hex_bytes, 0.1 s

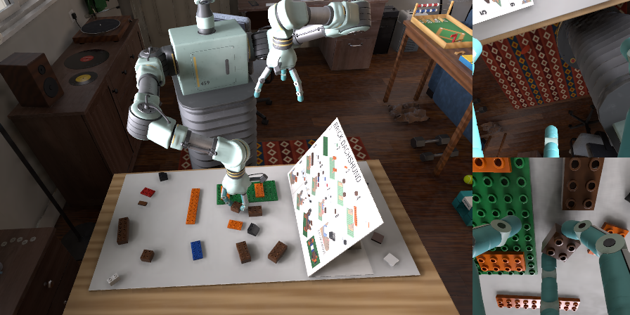R -40 861 688, 0 100 0, -45 0 -89, 44, tips 0 -43 146, 21 9 150, -22 9 150. L 119 553 919, 0 100 0, -96 0 -27, 142, tips 0 82 147, 71 -41 147, -71 -41 147. Base. Camera 906, -4 68 73, 100 5 0

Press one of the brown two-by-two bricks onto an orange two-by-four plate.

7577897A97FE8006CBCC78008008008008008008008008008017FC801800800800000800800800800800800800800800800800800
